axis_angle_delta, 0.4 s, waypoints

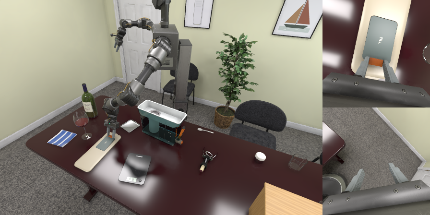R 578 -531 1190, 45 -8 -89, 43 -85 29, 70. L 465 425 788, 15 31 -94, 90 -43 0, 40. Base. Camera 86 1368 1722, -1 -82 -57, -100 1 2

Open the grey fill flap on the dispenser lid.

right position: 0.0 0.0 0.0
left position: 0.8 1.7 5.9; rotation: -0.99 0.13 0.00 0.2; gripper: 3.8
base: 0.0 0.0 0.0
